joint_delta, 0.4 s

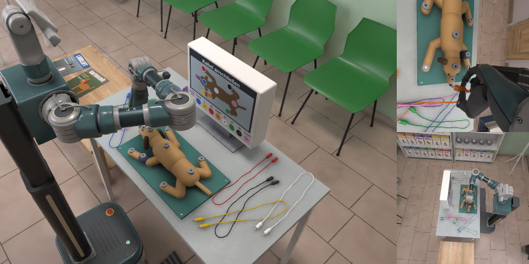R joints 92 31 -98 120 -83 83 27, 386 16 203, 17 53 -83, -48 -69 -54, 2, tips 17 34 106, 21 57 108, 6 45 62, -10 43 56, -22 42 51. Torso joints 753. Base. Camera -40 -985 1209, 39 55 -74, 82 -58 0

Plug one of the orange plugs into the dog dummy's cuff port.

R446588549543552402527498t502506497i499493496m500499501r500500500l501499501
